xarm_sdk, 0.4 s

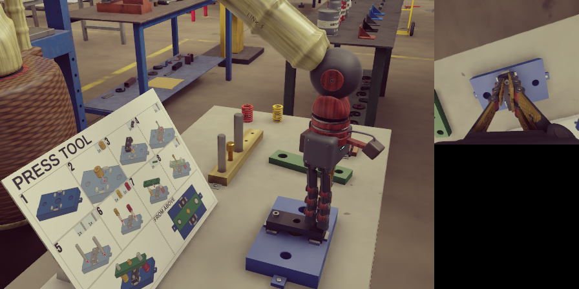R 820 -43 78, 0 0 -100, -30 -95 0, 10. Base. Camera 867 -752 567, -30 85 -44, 94 33 -1
arm.set_servo_cartesian([819.8, -43.4, 78.3, 179.8, 0.2, -17.5])
arm.set_gripper_position(65)
base.move(0.0, 0.0, 0.0)

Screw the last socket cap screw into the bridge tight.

arm.set_servo_cartesian([820.3, -43.0, 78.2, 179.7, 0.0, -68.6])
arm.set_gripper_position(49)
base.move(0.1, 0.0, 0.0)
